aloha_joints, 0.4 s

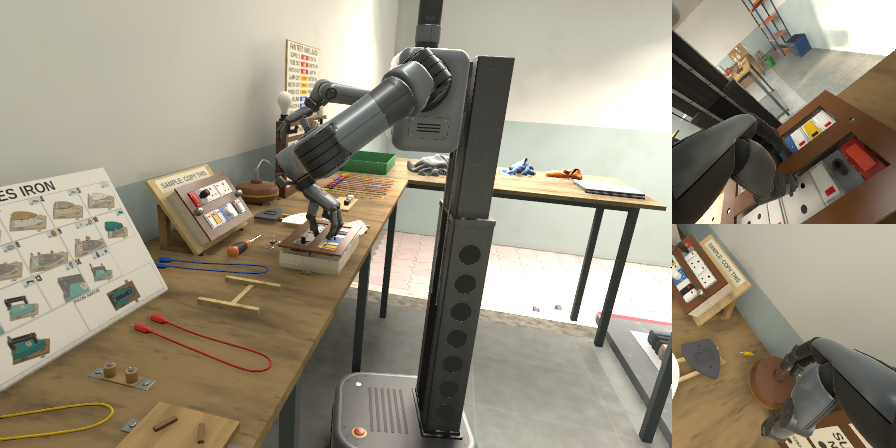R joints -34 71 28 129 70 -59 11, 441 -432 253, 0 0 -100, 98 17 0, 71, tips 16 3 124, 28 91 125, 6 91 125, -13 40 66. L joints 46 40 -75 118 89 -98 -107, 291 72 66, -2 0 -100, 97 -23 -1, 21, tips 16 -27 123, 25 -65 125, 6 -65 125, -14 -43 56. Torso joints 760. Base. Camera 233 1245 463, 2 -95 -30, -100 -4 6
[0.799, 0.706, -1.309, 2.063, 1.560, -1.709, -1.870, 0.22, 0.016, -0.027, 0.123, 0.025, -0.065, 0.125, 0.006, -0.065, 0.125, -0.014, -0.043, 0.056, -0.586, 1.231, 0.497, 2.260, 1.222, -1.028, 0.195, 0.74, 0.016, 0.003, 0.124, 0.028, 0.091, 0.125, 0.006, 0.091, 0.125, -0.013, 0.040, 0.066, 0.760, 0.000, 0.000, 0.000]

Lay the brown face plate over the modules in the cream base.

[0.798, 0.704, -1.310, 2.058, 1.560, -1.708, -1.874, 0.29, 0.016, -0.022, 0.123, 0.026, -0.070, 0.124, 0.006, -0.070, 0.125, -0.014, -0.042, 0.058, -0.586, 1.231, 0.497, 2.260, 1.223, -1.028, 0.195, 0.74, 0.017, 0.003, 0.124, 0.027, 0.091, 0.125, 0.006, 0.091, 0.125, -0.013, 0.040, 0.066, 0.760, 0.000, 0.000, -0.001]
